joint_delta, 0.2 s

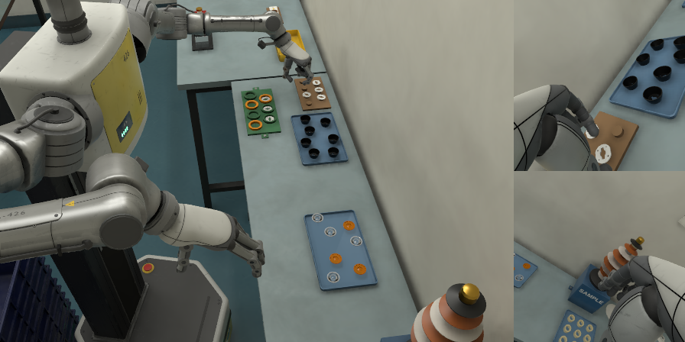R joints 78 123 -72 131 -82 46 -158, 419 -376 1241, 5 1 -100, 98 18 5, 104, tips 9 -10 133, 25 112 135, 7 113 135, -11 113 131. L joints -11 59 12 87 85 -55 -36, 450 656 874, 3 -8 -100, -95 30 -5, 23, tips 15 -23 123, 17 -78 123, 7 -47 80, -11 -44 71. Torso joints 835. Base. Camera 577 -823 1920, -14 69 -71, 99 16 -3

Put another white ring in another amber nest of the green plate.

R500501500500501500499500 L594498460383552442362499t500500500i500500500m500500500r500500500 B500500500
